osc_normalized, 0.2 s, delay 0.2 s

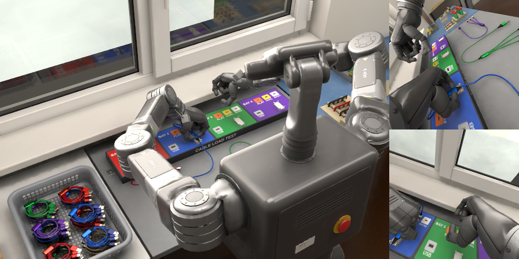R 609 -216 107, 14 40 -91, 99 -1 14, 13, tips 17 27 106, 17 67 107, 7 43 74, -10 41 66, -22 39 60. L 554 -93 34, -6 0 -100, -4 100 0, 2, tips 18 -34 106, 19 -56 108, 6 -45 62, -10 -42 56, -22 -42 51. Base. Camera -482 551 1160, 64 -39 -67, -52 -85 0

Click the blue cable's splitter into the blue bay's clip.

[0.000, 0.000, 0.000, 0.000, 0.000, 0.000, 0.74, 0.000, 0.000, 0.000, 0.000, 0.000, 0.000, 0.000, 0.000, 0.000, 0.000, 0.000, 0.000, 0.000, 0.000, 0.000, -0.004, -0.002, 0.004, 0.000, 0.000, 0.000, 0.93, 0.000, 0.026, 0.007, -0.004, -0.030, 0.010, 0.000, 0.000, 0.000, 0.000, 0.000, 0.000, 0.000, 0.000, 0.000, 0.000, 0.000, 0.000]
